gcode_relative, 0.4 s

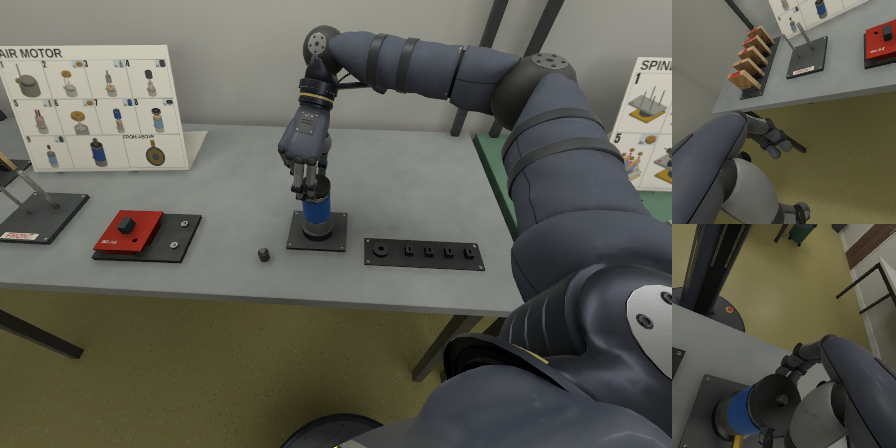R 498 -224 147, 1 0 -100, -62 78 0, 53, tips 15 11 124, 24 79 125, 7 79 125, -11 43 56, -22 42 51. L 435 431 222, 0 -1 -100, -100 0 0, 56, tips 15 -11 124, 24 -82 126, 7 -82 125, -10 -41 66, -21 -39 59. Base. Head -31 50. Camera 116 -40 528, 55 -33 -76, -52 -86 0

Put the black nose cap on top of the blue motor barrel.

T1 G91 G1 X-0.8 Y0.3 Z-2.8 A0.0 B0.1 C12.9 S37.9
